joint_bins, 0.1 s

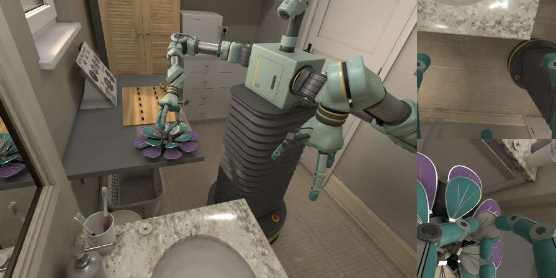R joints 94 42 -111 113 -134 34 -89, 558 -62 118, 47 59 -66, 88 -27 38, 26, tips 0 -20 145, 19 10 146, -19 10 146. L joints 114 78 -87 104 -141 151 -101, 373 477 275, 0 0 -100, 40 -91 0, 142, tips 0 82 147, 71 -41 147, -71 -41 147. Torso joints 347. Base. Camera 818 707 645, -44 -69 -58, -87 48 9

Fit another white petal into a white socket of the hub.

128 128 128 128 128 128 128 20 128 128 128 128 128 128 128 128 128 128 128 128 128 128 128 128 255 128 128 128 128 128 128 128 128 128 128 128 128 128
